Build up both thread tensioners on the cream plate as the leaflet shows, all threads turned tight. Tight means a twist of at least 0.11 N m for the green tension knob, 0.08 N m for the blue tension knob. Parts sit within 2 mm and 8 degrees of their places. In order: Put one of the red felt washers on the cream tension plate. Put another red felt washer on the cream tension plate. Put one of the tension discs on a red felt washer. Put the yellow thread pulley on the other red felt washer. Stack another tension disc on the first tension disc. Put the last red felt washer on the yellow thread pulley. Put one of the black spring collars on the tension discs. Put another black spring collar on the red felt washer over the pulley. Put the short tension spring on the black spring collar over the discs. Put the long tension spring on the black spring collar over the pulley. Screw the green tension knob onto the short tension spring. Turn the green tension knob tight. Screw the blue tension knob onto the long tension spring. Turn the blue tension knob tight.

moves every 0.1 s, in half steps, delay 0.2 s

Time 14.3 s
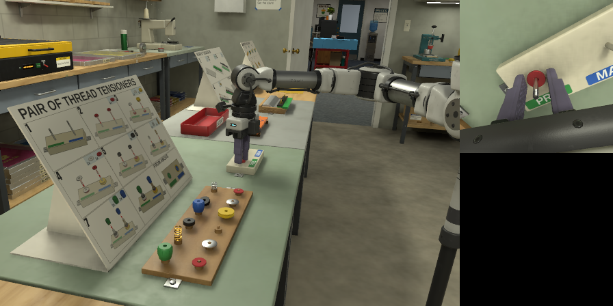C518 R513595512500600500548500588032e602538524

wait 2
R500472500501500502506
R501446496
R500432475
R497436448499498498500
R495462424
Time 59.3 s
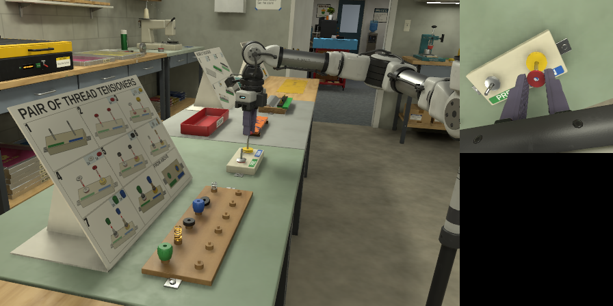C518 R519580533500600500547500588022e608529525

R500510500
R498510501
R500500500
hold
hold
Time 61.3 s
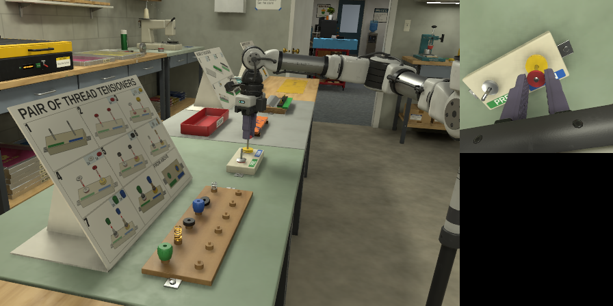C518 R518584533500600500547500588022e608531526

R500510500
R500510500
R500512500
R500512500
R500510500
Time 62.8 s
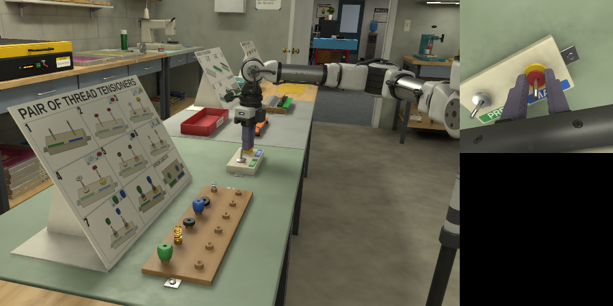C518 R518592533500600500547500588022e608535526

hold
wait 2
R500468500503508501506
R497438492504518505500
R488432464505528509500
R477446432507536508500
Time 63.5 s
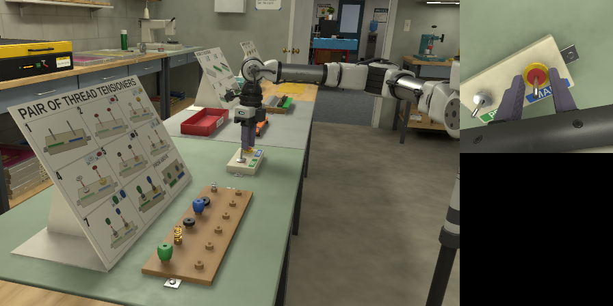C518 R518589533500600501549499587032e608534526

R469470409508540510500
R466492400510540509500
R464506396509540508500
R466512395509540508500e444492483
R467514397511540507500e433498478
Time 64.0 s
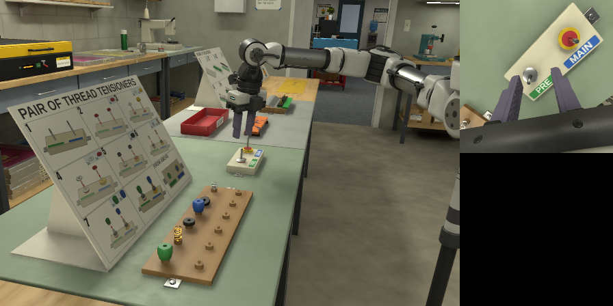C518 R512578515492599510575499566038e605525524

R467512397511540507500e425494471
R466512395510540505500
R469512396512540504500
R469512396511540502500
R469512396511540502500
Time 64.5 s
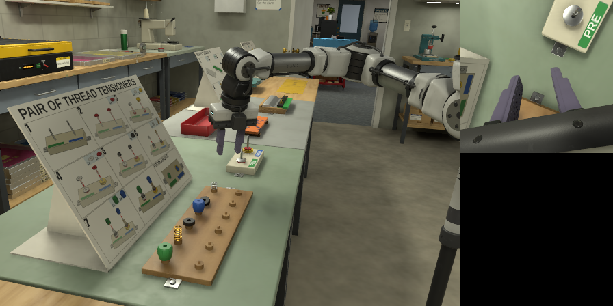C518 R503581486492597524594499534038e585523517

R471512396513540502500
R471512396513540500500e409480406
R473514402513540500500e418482401
R477516413511536501500e432488407
R485526444506524500500e456492433
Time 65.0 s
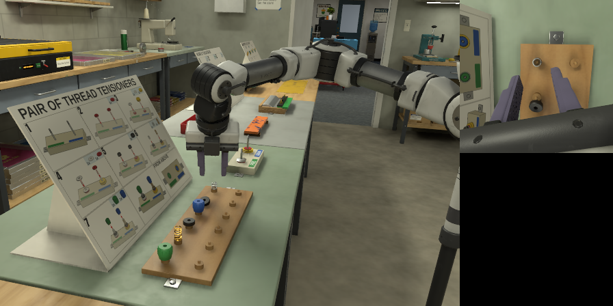C518 R494584458503593537600498496038e559520496

R492528475504512499500e477500463
R498520494
hold
hold
hold
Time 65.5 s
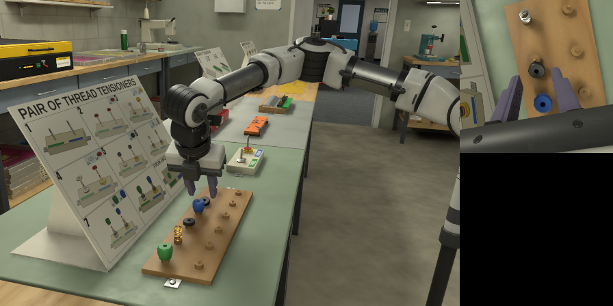C518 R490590445511590542597499477038e549519481

R499510504
R501522510500502500500
R502524512
R503520508
R502512506
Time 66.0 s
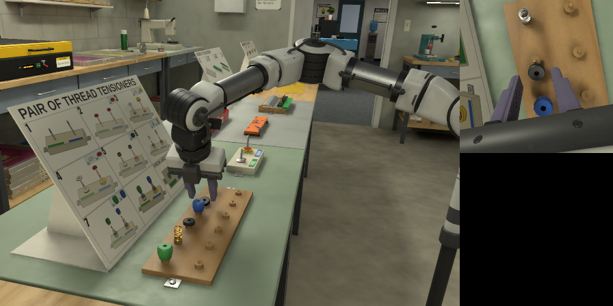C518 R491593447511590541597499476038e549521482

hold
hold
R500500500500500500477
hold
hold
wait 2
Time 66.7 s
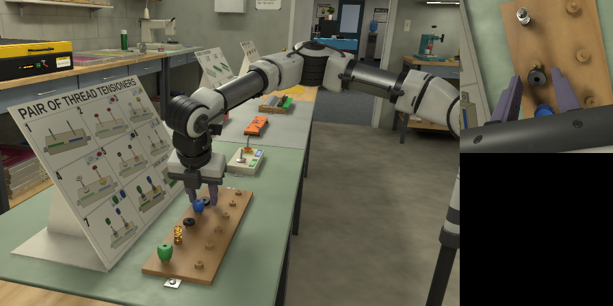C518 R491595448511590541597499476038e549521483

hold
hold
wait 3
R500490500
R501478502500498500500
R506464517499488498500
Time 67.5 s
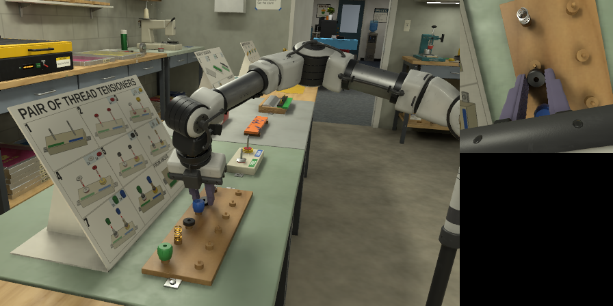C518 R491595448511590541597499476023e549521483

R511456539497476497500
R519460563494462496500
R525472585492452494500
R528482594490448495500
R530484593487446494500
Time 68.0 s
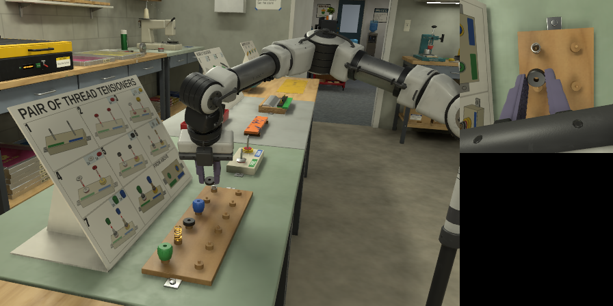C518 R494586458504591540600496499023e556515490

R530484593487446492500
R530484593487448492500
R531486591484450491500
R533486590482450489500
R532486593482450489500
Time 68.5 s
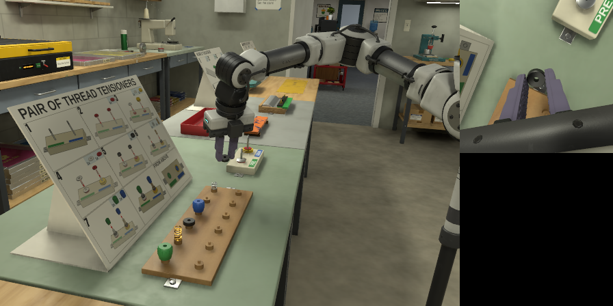C518 R502581483493596527588493547023e581512511

R533488590481450487500
R531494585478450486500
R529502573480454486500
R518518547488470489500
R506528519496486495500
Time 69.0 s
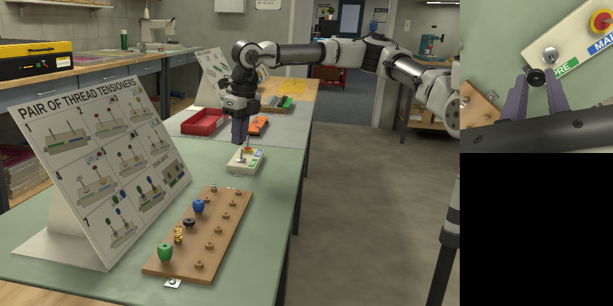C518 R512579509498600503553498585023e602519522

R501522504
hold
hold
hold
hold
R500502500
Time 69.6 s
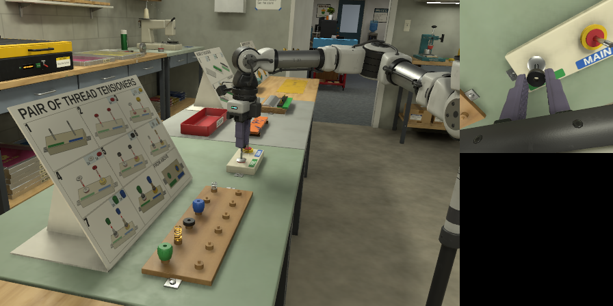C518 R513583511500600501548499588023e602522523

R500506500
R500510500
R500510500
R500510500
R500510500
R500510500
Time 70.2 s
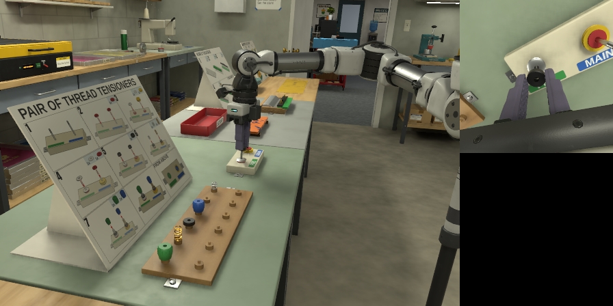C518 R513585511500600501548499588023e602523523

R500510500
R500510500
R500510500
R500512500
R500512500
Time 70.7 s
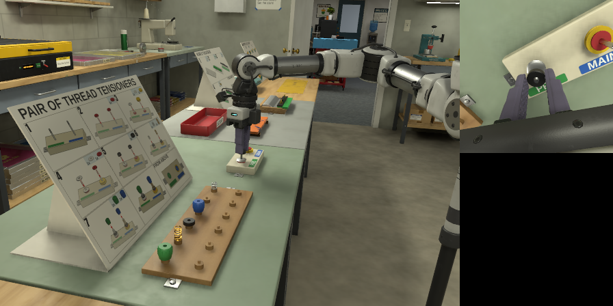C518 R513588511500600501548499588023e602524523

R500510500
R500510500
R501510502
R500508500498500501510
R500504500498500501509
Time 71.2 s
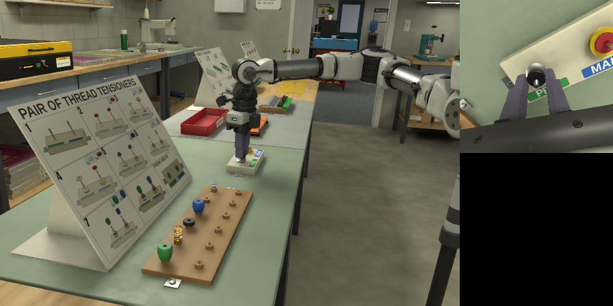C518 R513591511500600501547499588023e602526524

R500500500500500500500
hold
hold
hold
hold
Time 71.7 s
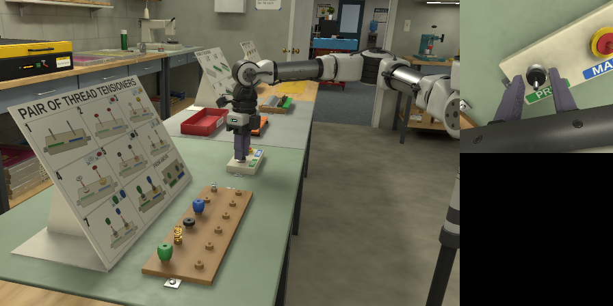C518 R513591511500600501547499588032e602526524

hold
R499470498500500500506
R497442491
R489436461
R477452427
R470476407
R469494396
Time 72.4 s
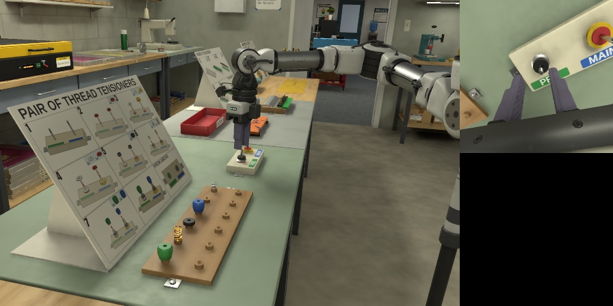C518 R512582508500600501548500588038e601522523

R469506396
R469510396
R467512397
R469512396
R469512396
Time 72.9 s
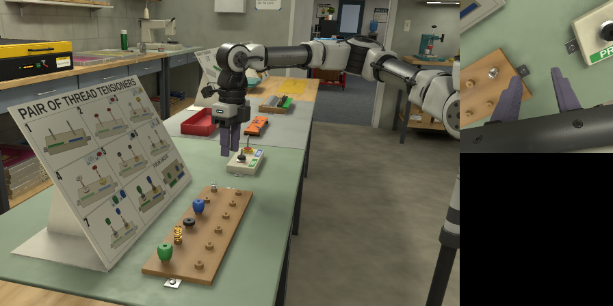C518 R503580478500600501548499588038e582519514

R469512396
R466512395
R466510395
R469510396
R470512398
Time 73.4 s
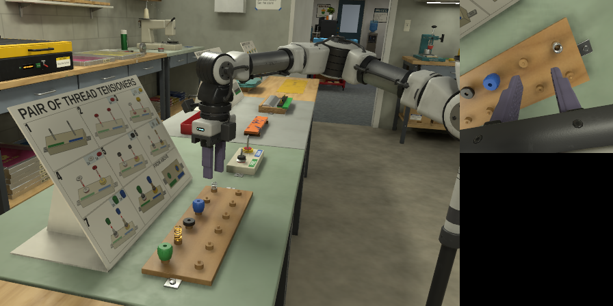C518 R495583452500600501548499588038e568520504

R470516405
R473520414
R483528443
R492530471
R497520491498500501500
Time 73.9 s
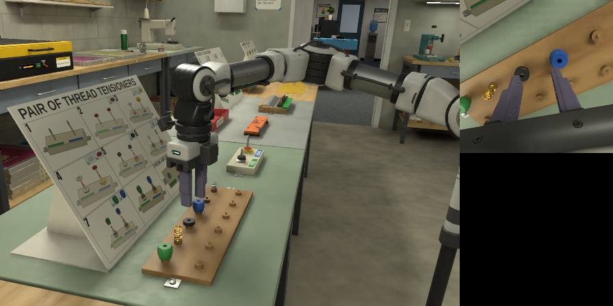C518 R486587426500600501548499588038e552522487

hold
hold
hold
R500512500
R502524499
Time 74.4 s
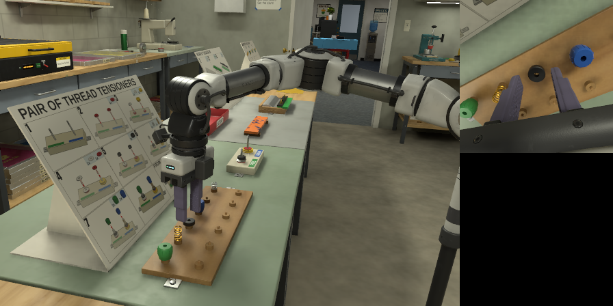C518 R485591422500600501548499588038e549525484

R502522499
R500512500
hold
hold
R500500500500500500477
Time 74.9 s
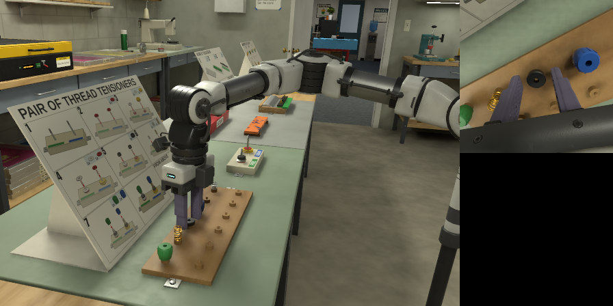C518 R485595422500600501547499588038e549527485

hold
hold
hold
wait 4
R500490500
R501478504
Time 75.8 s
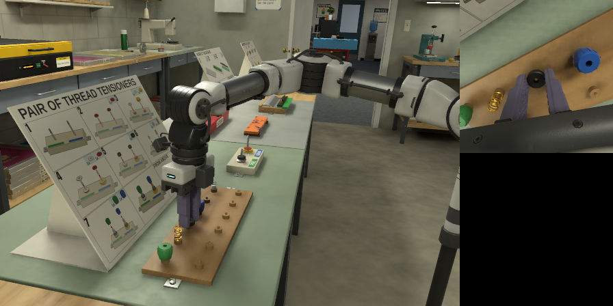C518 R485595422500600501547499588022e549527485

R507460521
R512450542
R521458573
R529472596
R532482607
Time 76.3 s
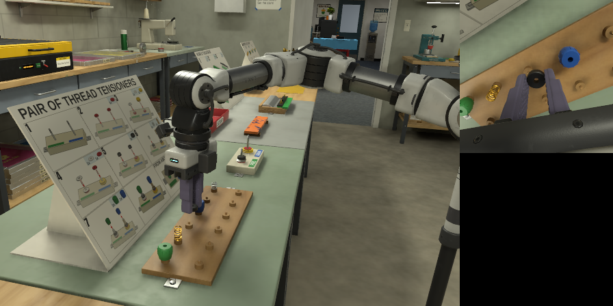C518 R487588427500600501548500588022e552523488

R532486607
R530488608
R530488608
R530488608
R530488608
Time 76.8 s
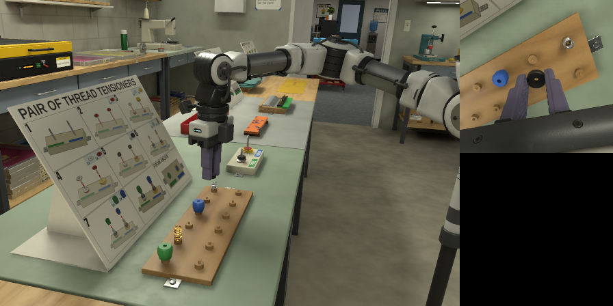C518 R495582455500600500548500588022e569520506

R530488608502500499500
R532488607
R532488607
R530488608
R530488608
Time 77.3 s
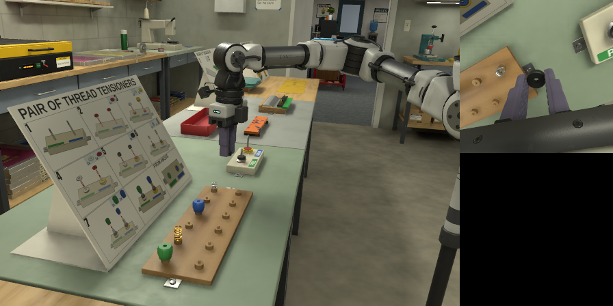C518 R504579484500600501547499588022e587519517

R531488610
R530490608
R530490606
R531496604
R528504594
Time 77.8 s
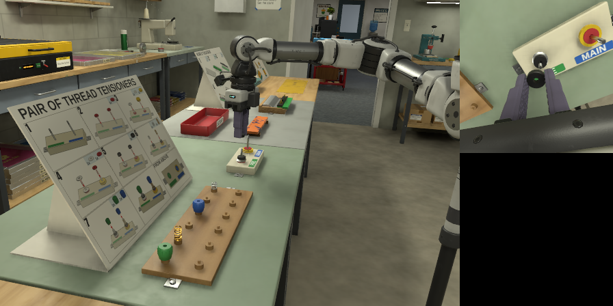C518 R512576514500600500547500588022e602520522

R516518560
R507530527
R502524506
R500508500501500502500
hold
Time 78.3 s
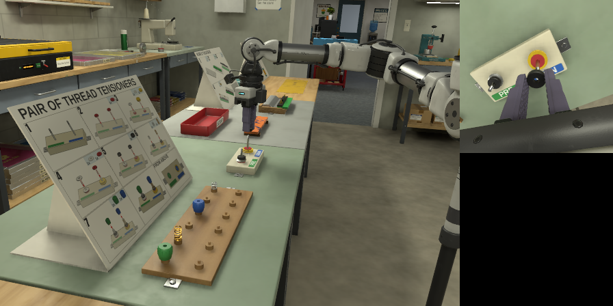C518 R518579533501600500547499588022e608522524

hold
hold
R500502500
R501504502
R501508502
R500510500
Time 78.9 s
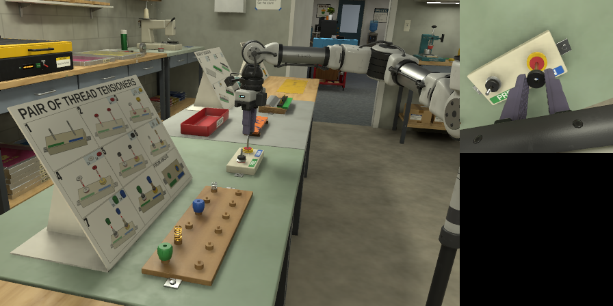C518 R518580533500600501547500588022e608523525

R500510500
R500510500
R500512500
R500512500
R500512500
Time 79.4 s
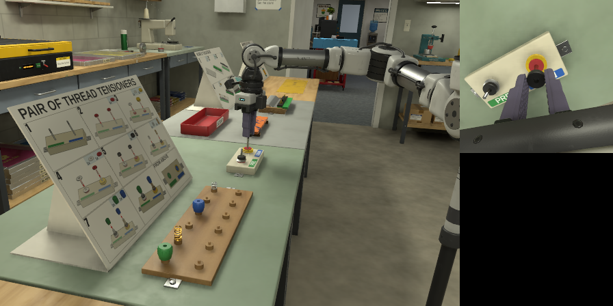C518 R518582533500600501547500588022e608524525

R500512500
R500510500
R500510500
R500510500
R500510500
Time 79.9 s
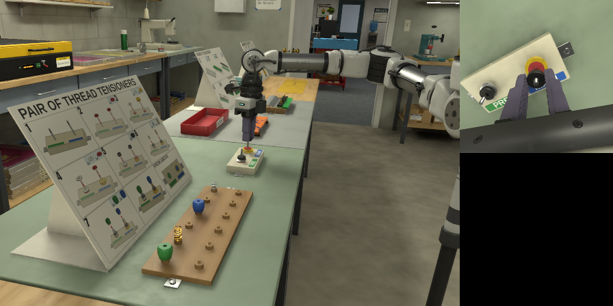C518 R518585533500600500547500588022e608526525

R500510500
R500512500
R500512500
R500512500
R500510500
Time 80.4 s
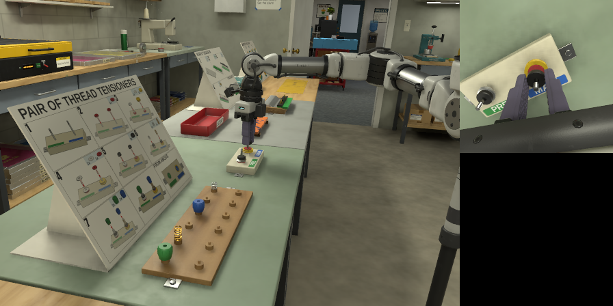C518 R518589533500600501547500588022e608528525

R500510500500500500510
hold
hold
hold
hold
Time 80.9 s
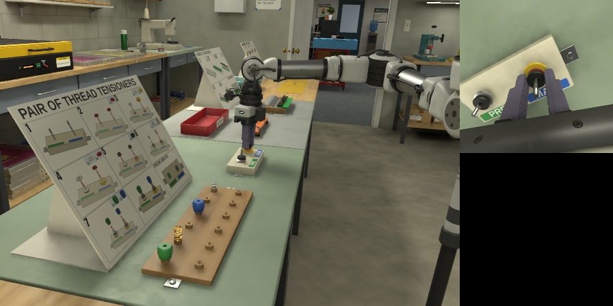C518 R518591533500600500547500588022e608529525

hold
hold
hold
R500472500
R499442498500500500496
R497422484
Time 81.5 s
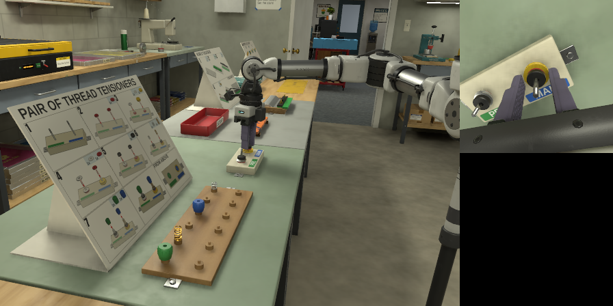C518 R518590533500600500547500588032e608529525

R488422466
R479448438
R472482412
R468506401
R466516402
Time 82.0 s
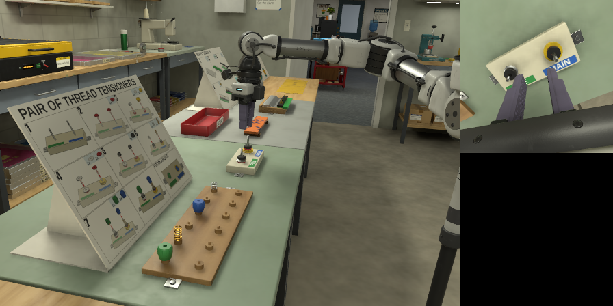C518 R515573523500600501547499588028e606520523

R469520403
R469522403
R467522403
R466522402
R468522401
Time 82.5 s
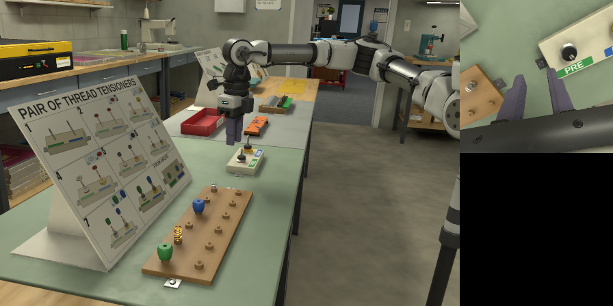C518 R505579494500600501547499588028e592520519

R469522403
R472524410
R474528424
R483532449
R492532475
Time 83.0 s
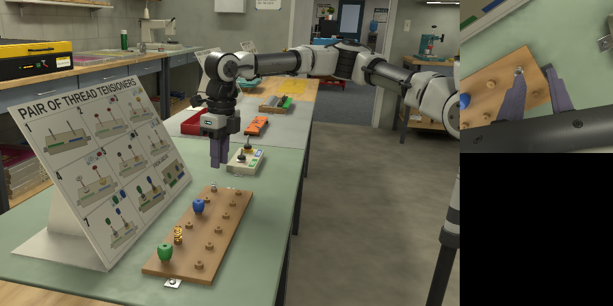C518 R498584471500600501547499588028e579522513

R497520492
hold
hold
R500500500
R500502500499500498500
R500512500
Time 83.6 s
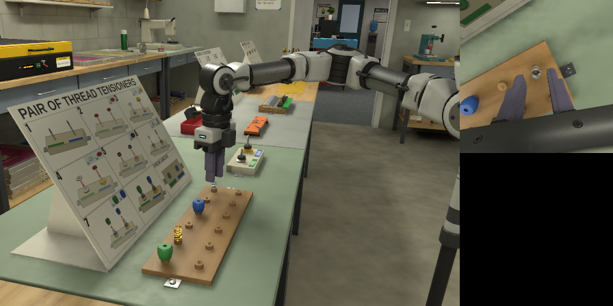C518 R496590466499600501547499588028e574525510

R500522500
R500526500
R500522500
R502512499
hold
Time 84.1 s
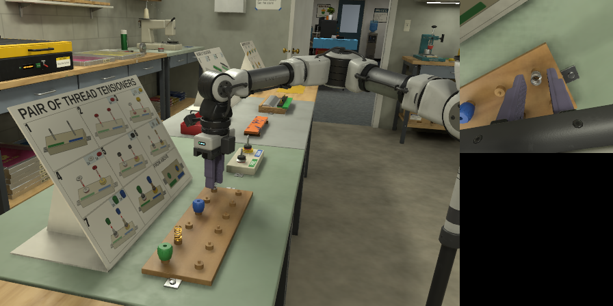C518 R496595466500600501547499588028e573527510

hold
R500500500500500500479
hold
hold
hold
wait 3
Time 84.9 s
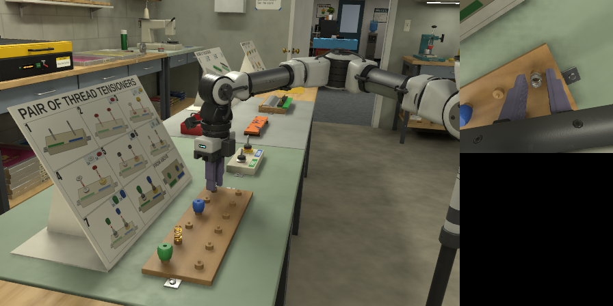C518 R496595466500600501547499588017e573527510

hold
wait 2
R500490500
R501478504
R506464519
R513454538
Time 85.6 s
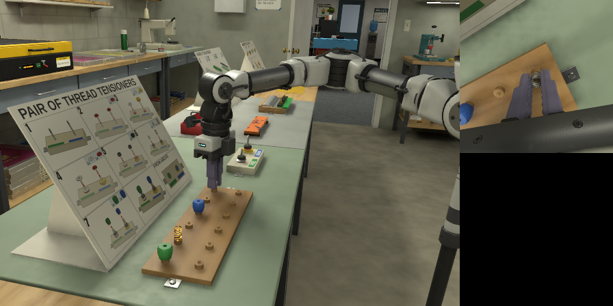C518 R496594466500600501547499588013e573527510

R524458564
R533468584
R535476596
R535478596
R535480596
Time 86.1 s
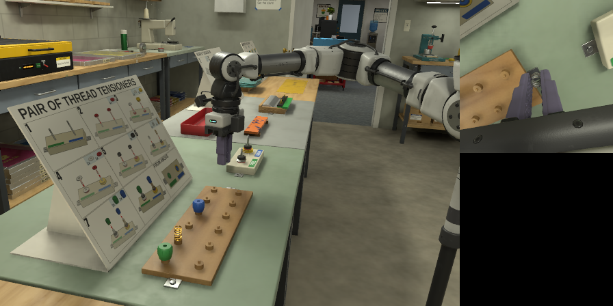C518 R502584482500600501547499588013e583522515

R535484596
R533490590
R530498581
R517514551
R507528521
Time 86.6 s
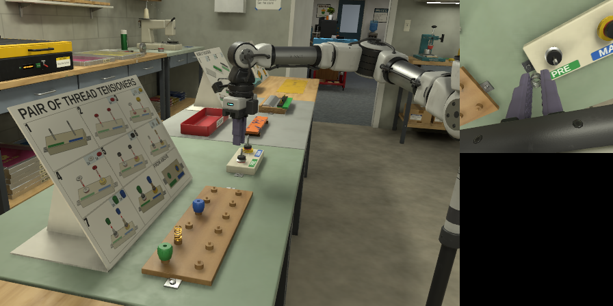C518 R511579507500600500547500588013e599521522

R501522504
R500508500501500502500
R500500500
hold
hold
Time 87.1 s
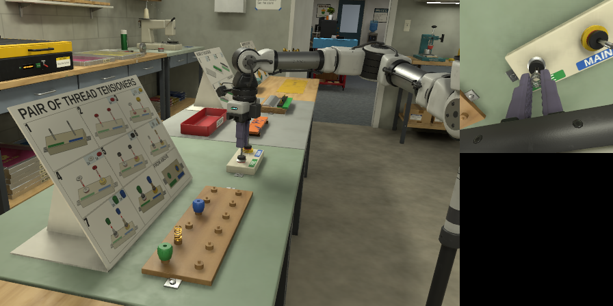C518 R513583512500600500547500588013e602523523

R500502500
R500504500
R500508500
R500510500
R500512500
R500512500
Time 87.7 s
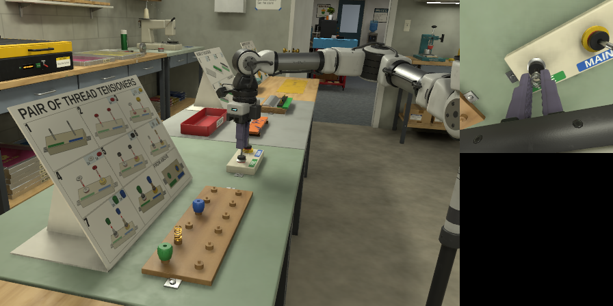C518 R513585512500600500547500588013e602524523

R500512500
R500510500
R500510500
R500512500
R500512500
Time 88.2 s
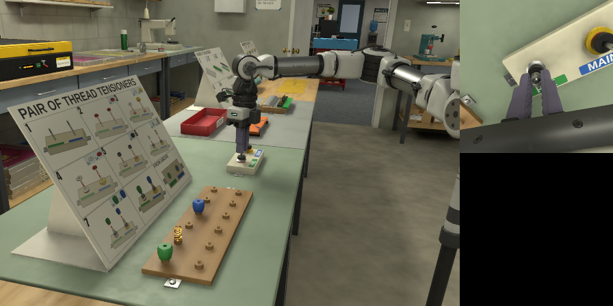C518 R513588512500600500547500588013e602525524

R500510500500500500510
R500506500500500500509
hold
R500500500
hold
hold
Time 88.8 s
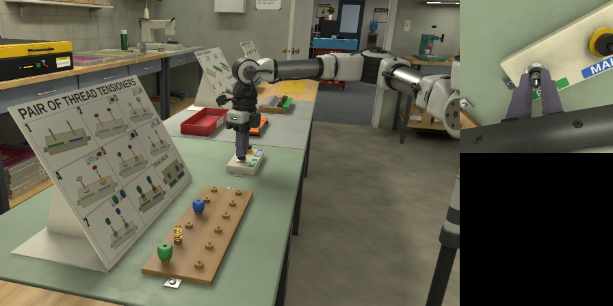C518 R513590512500600500547500588013e602526524

hold
hold
hold
R499470496500500500506
R497442484
R486440452
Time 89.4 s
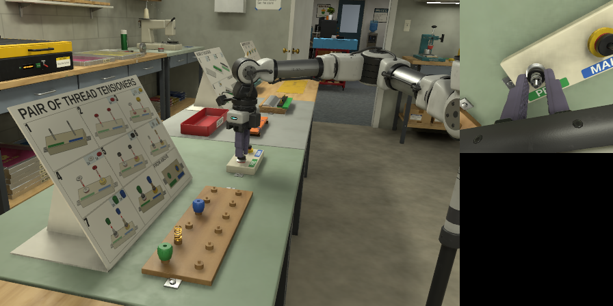C518 R513589511500600500547500588022e602526524

R477456419
R471476402
R471494396
R470502394
R470506394
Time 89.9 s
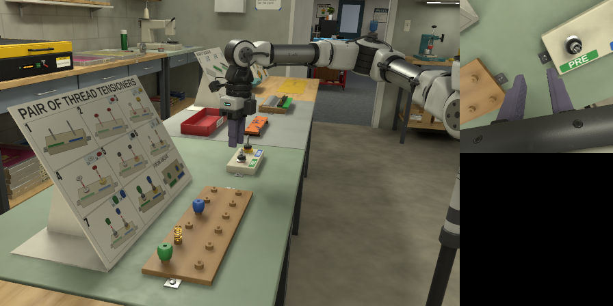C518 R508578493500600501547500588028e595520520

R468506395
R468506393
R470506394
R470506394
R470504394
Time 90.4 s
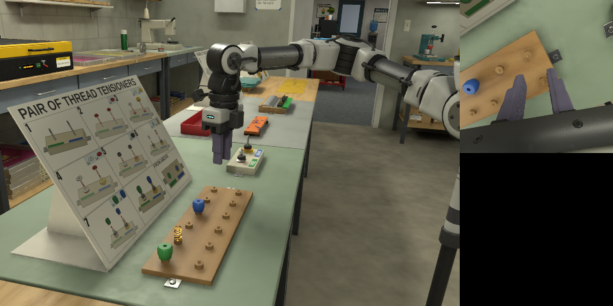C518 R499579464500600501547499588028e578519512

R468504395
R468506395
R470506394
R470506394498500501500
R469506396
